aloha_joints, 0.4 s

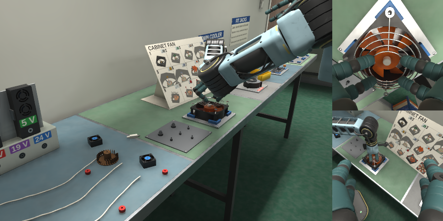R joints 49 75 -24 135 97 -62 89, 433 -147 387, 50 63 -60, 82 -57 9, 112, tips 19 -66 131, 19 66 131, -19 66 131, -19 -66 131. L joints 51 18 -56 79 -131 98 -69, 516 94 66, 0 1 -100, -42 -91 -1, 33, tips 19 24 109, 19 -25 110, -19 -25 109, -19 24 109. Torso joints 781. Base. Camera -211 831 462, 75 -53 -39, -58 -82 0
[0.883, 0.312, -0.978, 1.372, -2.289, 1.716, -1.204, 0.29, 0.019, 0.024, 0.109, 0.019, -0.025, 0.110, -0.019, -0.025, 0.109, -0.019, 0.024, 0.109, 0.855, 1.313, -0.416, 2.362, 1.697, -1.083, 1.557, 1.00, 0.019, -0.066, 0.131, 0.019, 0.066, 0.131, -0.019, 0.066, 0.131, -0.019, -0.066, 0.131, 0.781, 0.000, 0.000, 0.000]

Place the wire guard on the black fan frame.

[0.867, 0.309, -0.994, 1.342, -2.301, 1.675, -1.215, 0.16, 0.019, 0.021, 0.108, 0.019, -0.021, 0.108, -0.019, -0.021, 0.107, -0.019, 0.021, 0.107, 0.855, 1.313, -0.416, 2.362, 1.697, -1.082, 1.557, 1.00, 0.019, -0.066, 0.131, 0.019, 0.066, 0.131, -0.019, 0.066, 0.131, -0.019, -0.066, 0.131, 0.781, 0.000, 0.000, 0.000]
